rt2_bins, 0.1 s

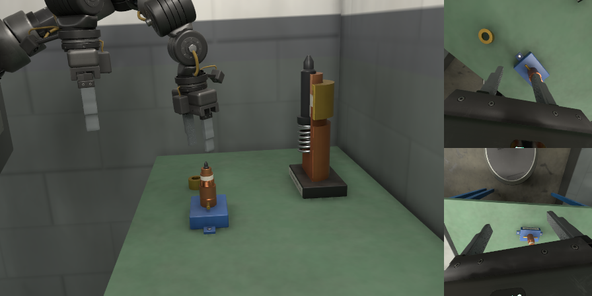R 297 1 1101, 0 0 -100, 0 100 0, 110. L 521 87 1002, 8 2 -100, 31 -95 0, 58. Base. Camera 293 -768 1246, 30 91 -28, 95 -32 -5

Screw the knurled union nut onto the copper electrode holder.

0 128 128 128 128 128 128 0 130 143 120 128 131 128 121 128 128 128
